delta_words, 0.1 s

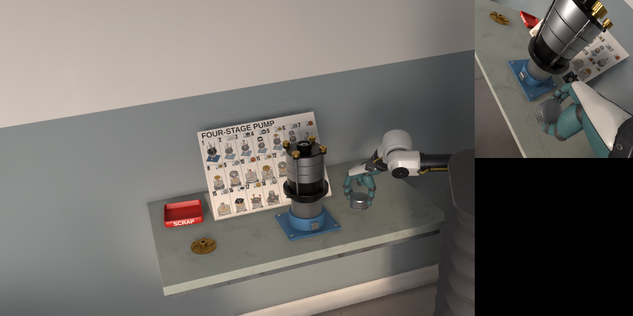R 301 773 1290, 0 100 0, -69 0 72, 46, tips 16 16 124, 24 78 125, 6 76 125, -10 43 56, -22 41 51. Base. Camera 880, -4 43 90, 100 9 0

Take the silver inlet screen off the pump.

R down 48 near 1 tipaway 0 close 15t506551478i497471492m499474490r500500500l500500500
